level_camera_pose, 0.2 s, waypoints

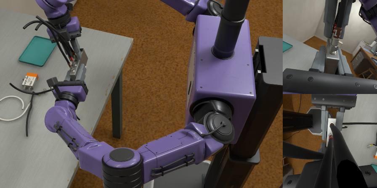R -183 895 878, 26 94 -21, -96 24 -11, 16. L -174 940 857, 14 0 99, 96 -25 -14, 24. Camera 2049, 3 78 63, 100 -4 0
R454724469526594479404524489016 L456735464514500599596475486024

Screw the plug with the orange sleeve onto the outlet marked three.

R454724469531593480409523467016 L457735464515500599596475486000
